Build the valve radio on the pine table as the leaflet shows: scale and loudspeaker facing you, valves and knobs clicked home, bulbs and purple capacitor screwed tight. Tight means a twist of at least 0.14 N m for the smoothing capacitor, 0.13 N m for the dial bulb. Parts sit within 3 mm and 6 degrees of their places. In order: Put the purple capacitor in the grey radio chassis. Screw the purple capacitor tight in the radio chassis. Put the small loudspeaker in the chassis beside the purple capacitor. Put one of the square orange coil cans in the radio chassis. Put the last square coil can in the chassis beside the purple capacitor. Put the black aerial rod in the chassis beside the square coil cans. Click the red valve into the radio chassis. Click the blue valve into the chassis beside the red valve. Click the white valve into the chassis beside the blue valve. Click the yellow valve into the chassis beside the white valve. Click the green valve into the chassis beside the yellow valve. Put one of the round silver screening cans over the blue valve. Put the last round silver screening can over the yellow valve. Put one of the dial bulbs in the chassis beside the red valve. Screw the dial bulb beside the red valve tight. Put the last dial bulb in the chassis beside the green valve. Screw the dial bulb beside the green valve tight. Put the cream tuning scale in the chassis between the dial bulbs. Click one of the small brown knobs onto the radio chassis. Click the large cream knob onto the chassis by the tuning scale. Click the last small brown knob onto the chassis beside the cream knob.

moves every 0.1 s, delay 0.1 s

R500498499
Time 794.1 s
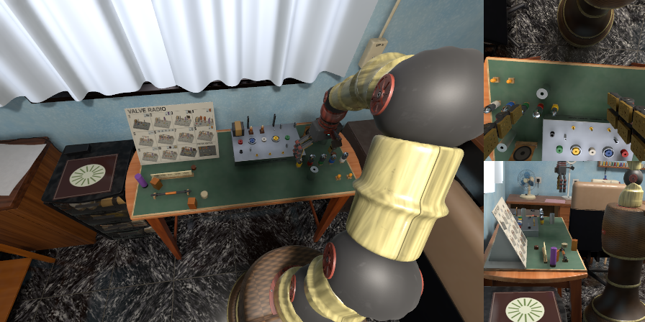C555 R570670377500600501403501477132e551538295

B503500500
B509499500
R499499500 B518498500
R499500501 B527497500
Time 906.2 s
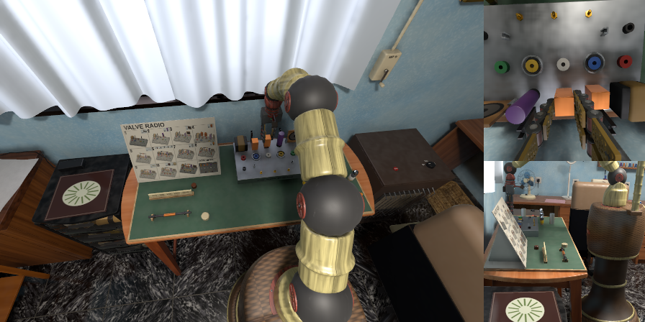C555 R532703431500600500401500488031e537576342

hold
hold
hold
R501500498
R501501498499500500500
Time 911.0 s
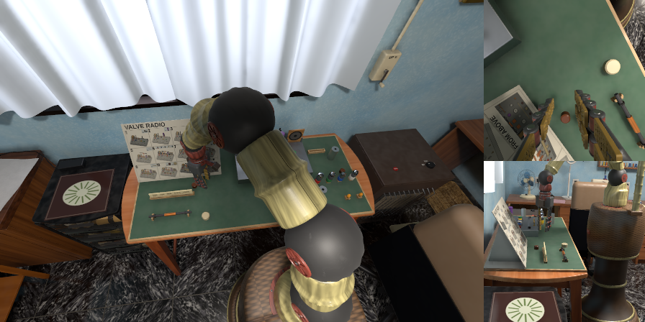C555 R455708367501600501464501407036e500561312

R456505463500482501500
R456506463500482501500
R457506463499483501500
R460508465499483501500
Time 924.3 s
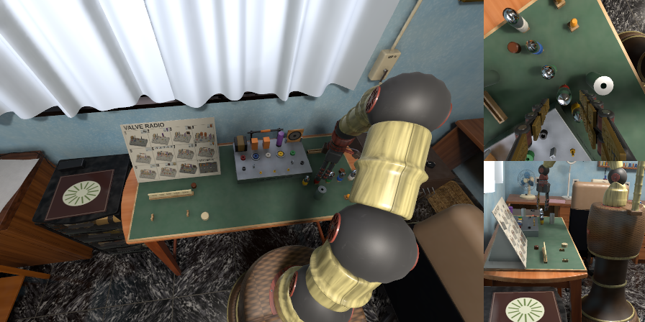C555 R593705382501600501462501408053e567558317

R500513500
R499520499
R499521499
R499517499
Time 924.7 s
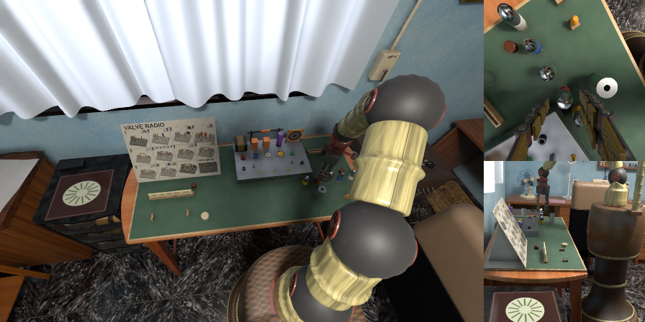C555 R593711383500600500462500408053e568561320

R499511499
R499504499
hold
hold
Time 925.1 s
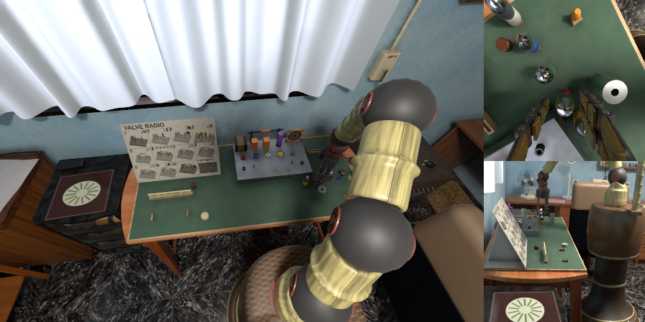C555 R593717383500600500462501408053e569565322

R500498499500501500468
hold
hold
hold
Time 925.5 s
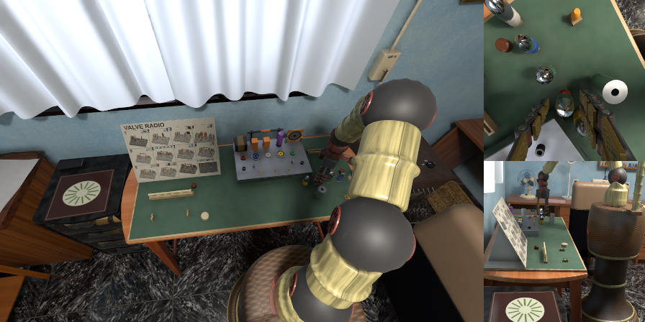C555 R593717383500600500461501408053e569565322

hold
hold
hold
hold
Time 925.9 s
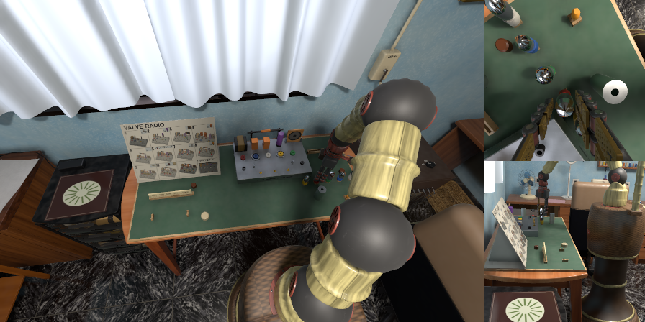C555 R593716383500600500461501408034e569565322

hold
hold
hold
hold
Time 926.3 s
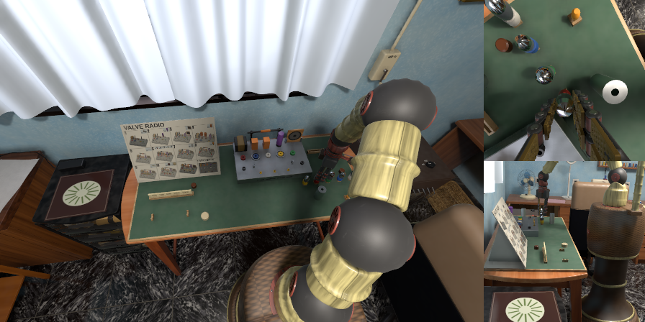C555 R593716383500600500461501408029e569565322

R499491499
R499481499
R499468499
R498461499
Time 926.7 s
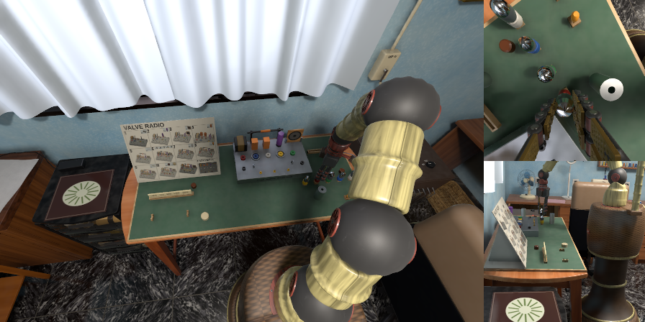C555 R593712382501600500461501408029e568563320

R492461501500502500500
R485467504500505500500
R475477508500508500500
R466485510500510500500
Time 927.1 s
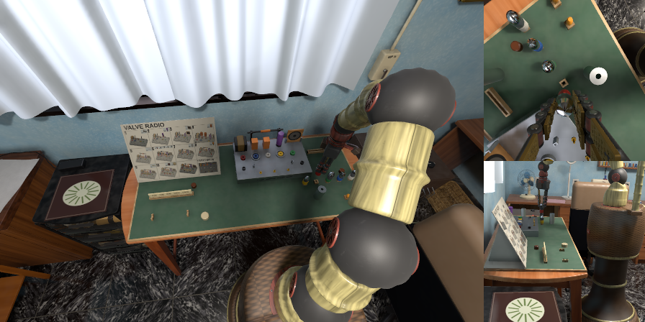C555 R589698384501600501456501410029e564555315

R455491513500514500500
R448494515500516500500
R444495515500518501500
R444496515500518501500
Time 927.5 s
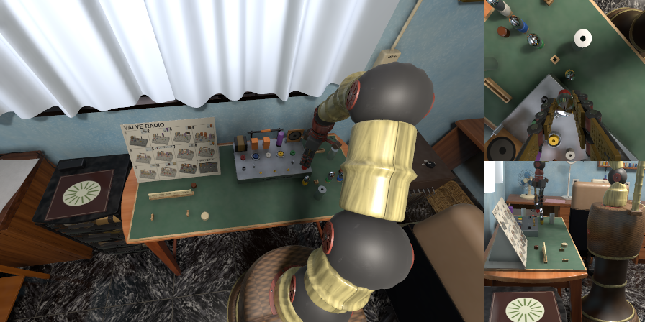C555 R570695390502600501439502421029e556553315

R445495516501518501500
R444495517501518501500
R444495517501518501500
R444496516500518501500
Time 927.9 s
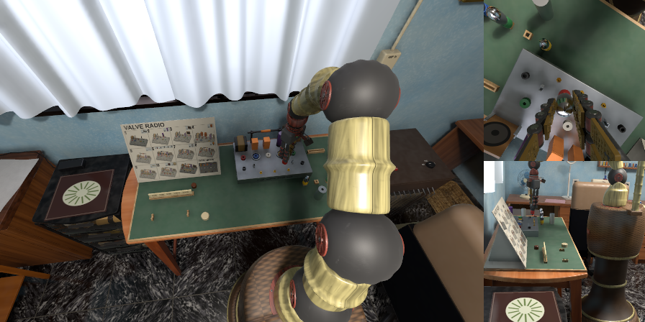C555 R548694397501600501421502439029e546554318

R444496517500518501500
R444495517500518501500
R445495516501518501500
R446496516501518501500
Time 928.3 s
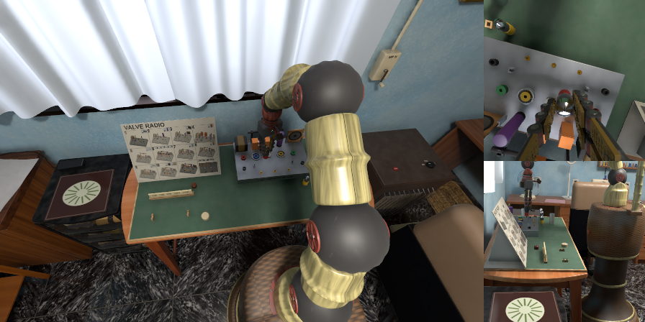C555 R525692404502600500408502461029e535556322

R450498515501516501500
R457502513500514501500
R468510510501511502500
R479518506501507501500
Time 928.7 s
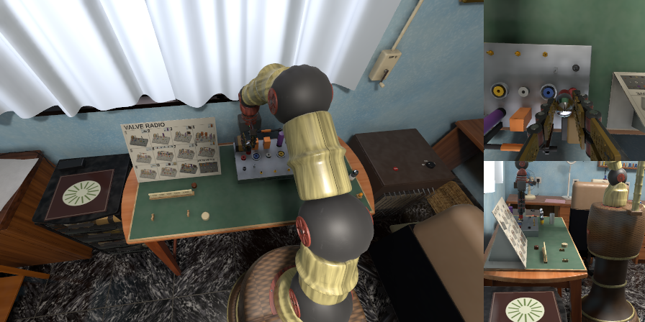C555 R505693410501600500402501483029e526561326

R491519502501504501500
R498515500
R502507499
R502501499
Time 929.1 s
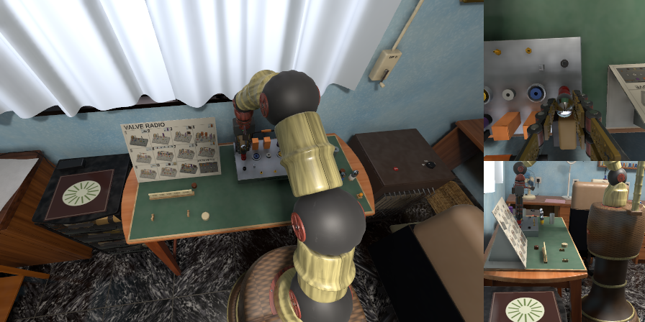C555 R501700411500600501401501488029e523566330

hold
hold
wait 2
R502499499
hold
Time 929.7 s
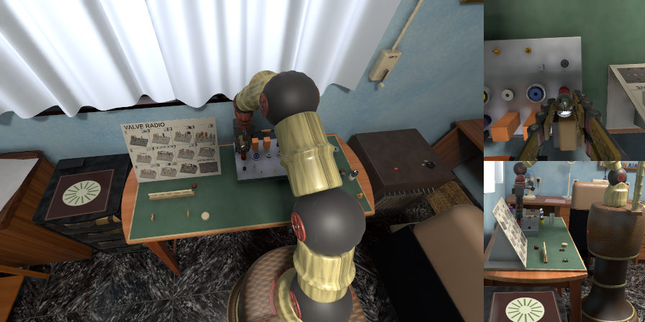C555 R501701411500600501401500488029e523566330

R502498499
R502498500
hold
hold
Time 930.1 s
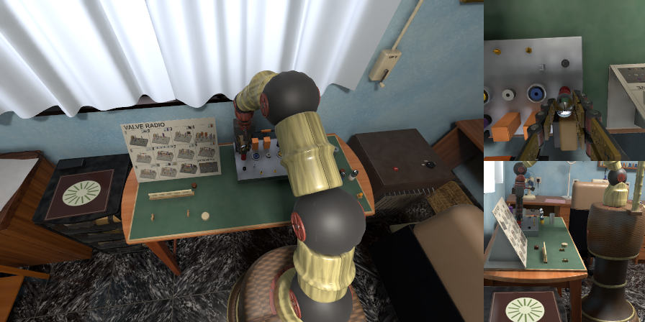C555 R501701411500600501401500488029e523566330

R501500499
R501502499
R501503499
R501503499
R501504499
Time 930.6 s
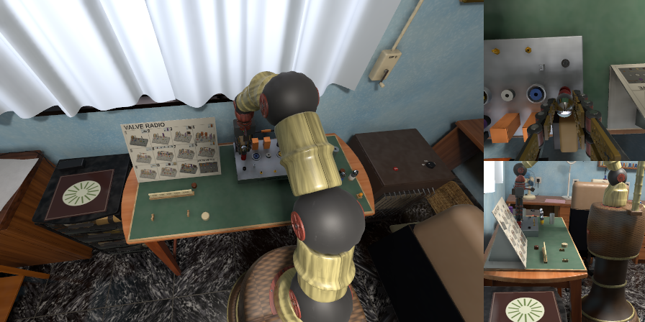C555 R501702411500600501401500488029e523567331

R502507499
R502509499499500500500
R501510499
R501512499500500500500
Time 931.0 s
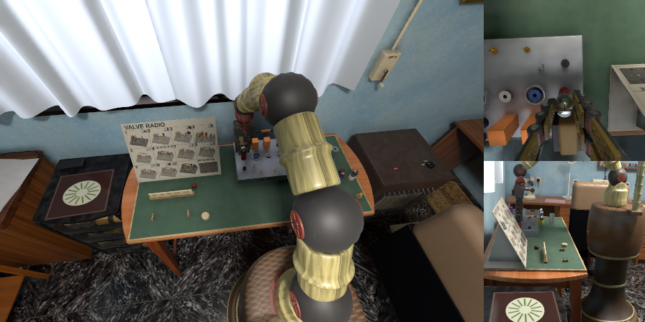C555 R501703412500600501401500488029e522568333

R501514498
R502513498
hold
hold
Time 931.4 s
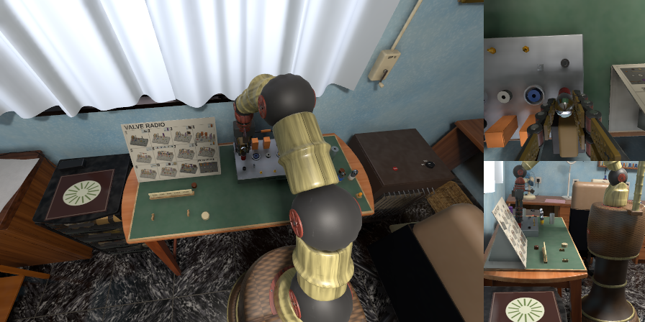C555 R501705413500600501401500488029e522569334

R502506498
R502502498
R502499498
R502498498
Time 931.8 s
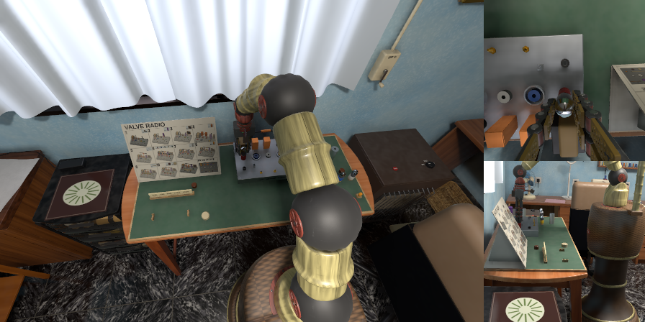C555 R501705412500600501401500488029e522569334

R502497498
hold
hold
R501497498500500500510
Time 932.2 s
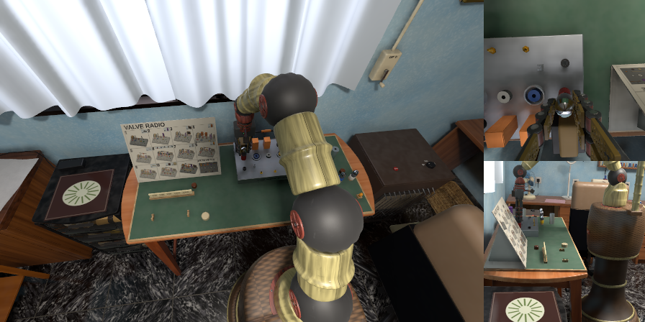C555 R501704411500600501401500488029e523568332

hold
hold
hold
R501499500
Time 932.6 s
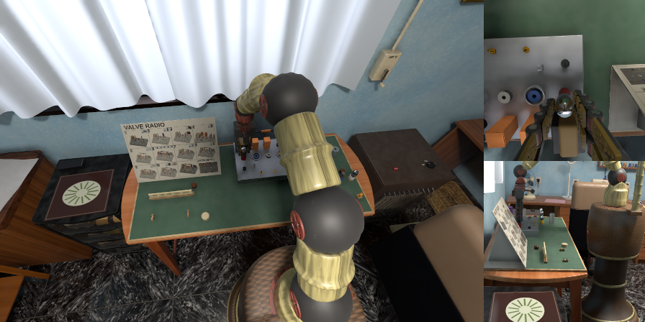C555 R501704411500600501401500488036e523568331

hold
hold
hold
hold
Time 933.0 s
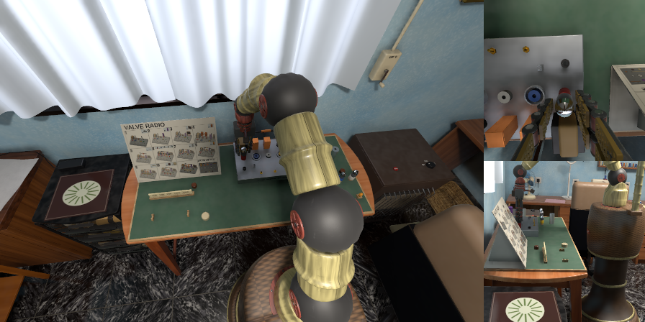C555 R501704411500600501401500488039e522568332

R501484499
R502470499
R506465499500501500500
R513472496499503500500
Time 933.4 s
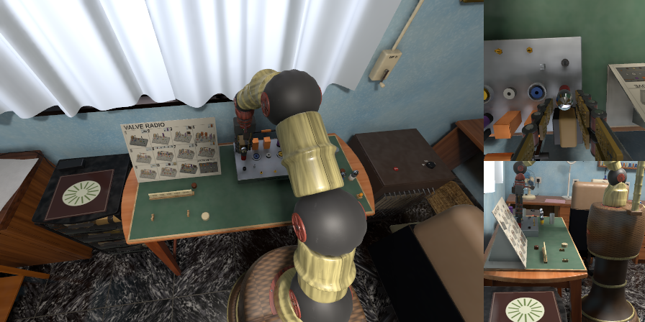C555 R502697411500600501401500488039e523565329

R525481494499506500500
R537487493500509500508
R548494489500511500500
R555498488500513500500
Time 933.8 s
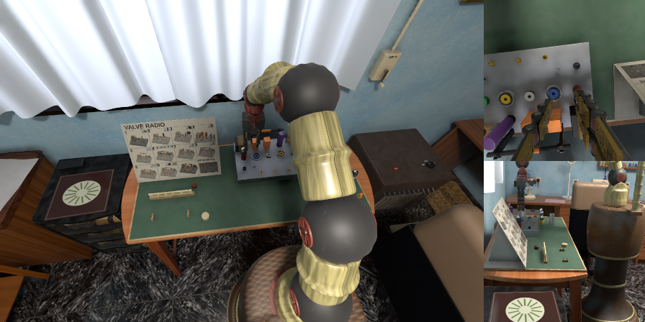C555 R513690409500600501400500497039e528559325

R558502487500514500500
R559503487500514499500
R559505487499514499500
R558505487499514499500
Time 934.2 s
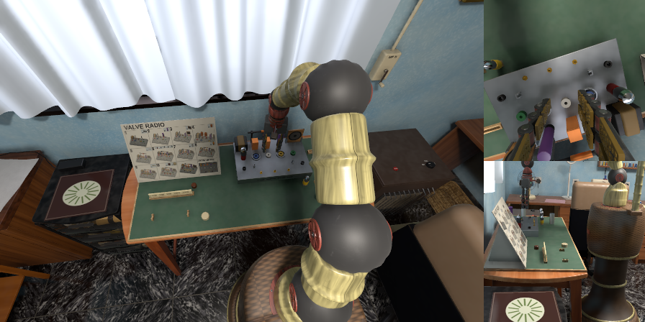C555 R536692404500600501401499517047e538556322

R558505487500514499500
R558505487500514499500
R558504487500514499500
R558505487500515499500
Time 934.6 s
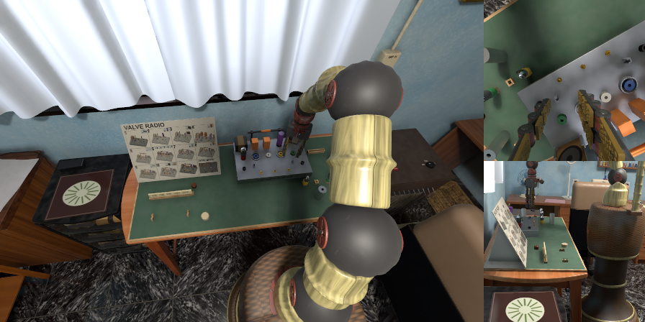C555 R560694399499600501407499536047e549556321

R557505487500515499500
R557505487500514499500
R557504487500514499500
R557504487500514499500
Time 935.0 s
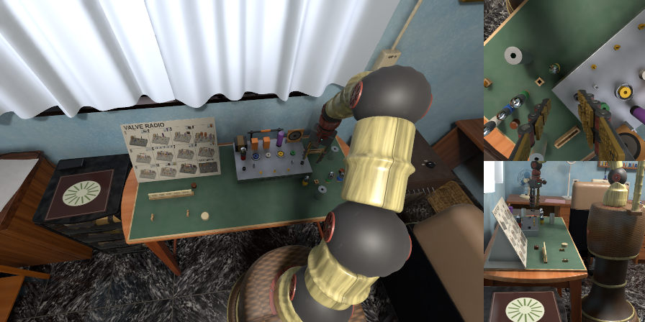C555 R583697395499600501416499555047e560557320

R557505487500514499500
R556506487500514499500
R554508488500513499500
R549511489500512499500
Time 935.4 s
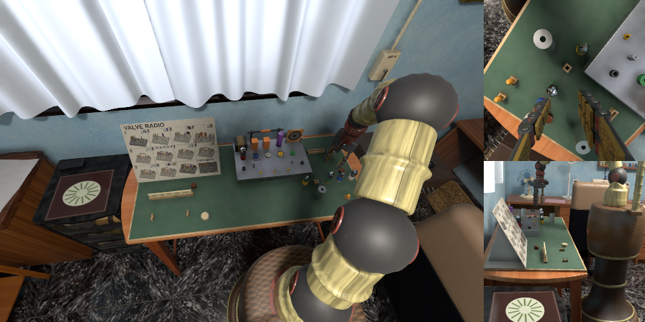C555 R607700390499600501429499570047e572560319

R539514491500510498500
R528517493500508498500
R515516496
R506514498
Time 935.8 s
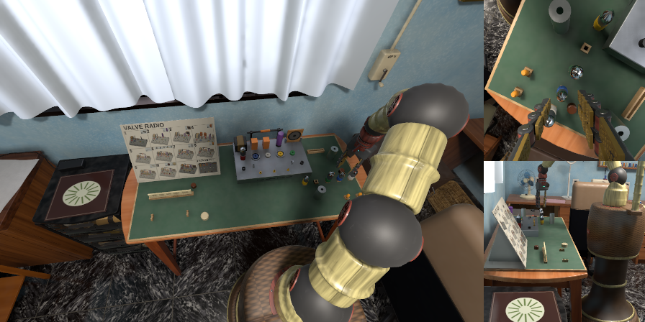C555 R621707386500600500439500579047e581565320

R501507499
hold
hold
R499498499500501500500
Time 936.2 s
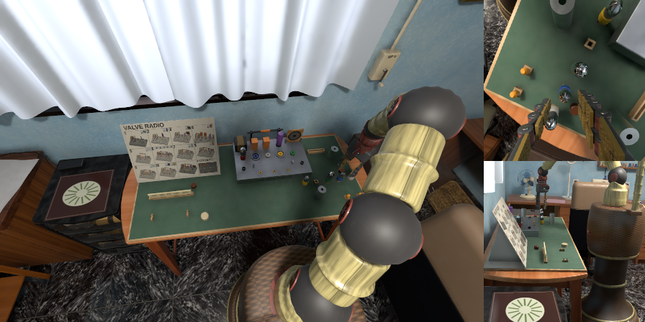C555 R623710386501600501439500579047e583568321

hold
hold
hold
hold
R498498498
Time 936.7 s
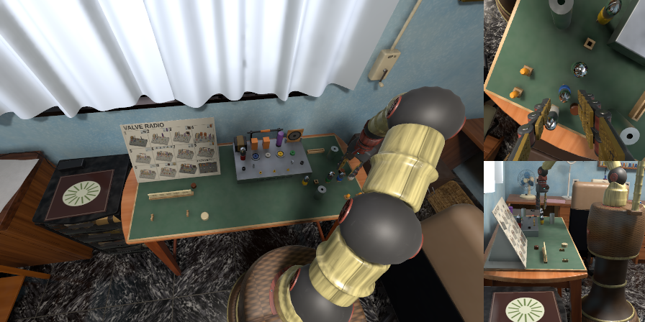C555 R623710386501600500440500580047e583568321

R497497498
hold
hold
hold
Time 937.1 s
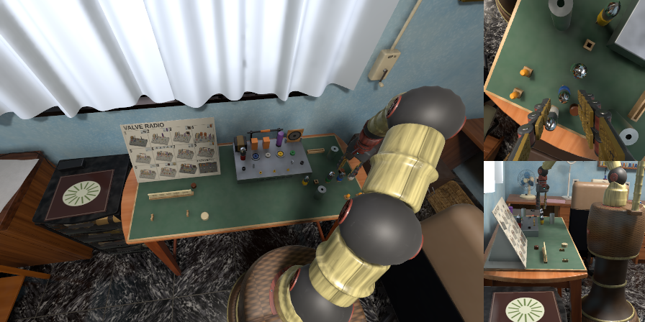C555 R622710386501600500440500580047e582568321

R499505499
R499512498
R499520498
R499521499
R499518498
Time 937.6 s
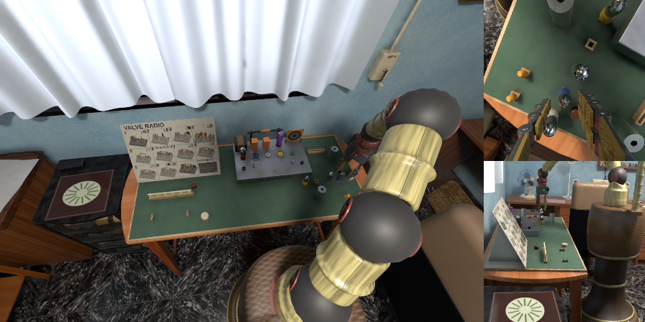C555 R622715386500600500440500580047e583570323

R499511498
R499504498
hold
hold
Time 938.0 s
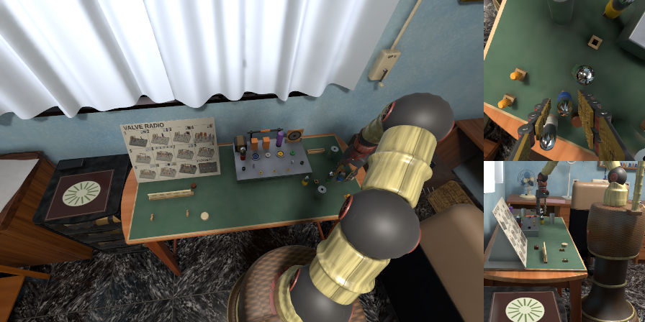C555 R622721386500600500440500580047e585574325

R500498499500499500468
hold
hold
R499498499
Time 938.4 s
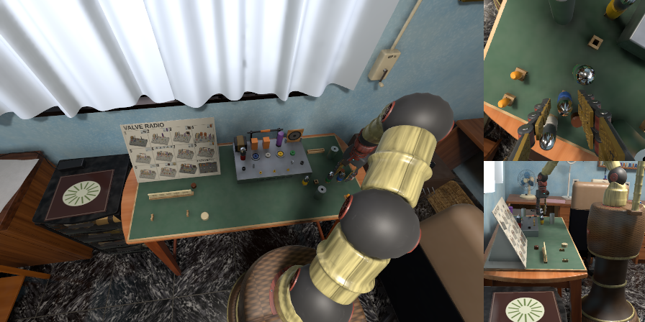C555 R622721386500600500439500579047e585574325

hold
hold
hold
hold
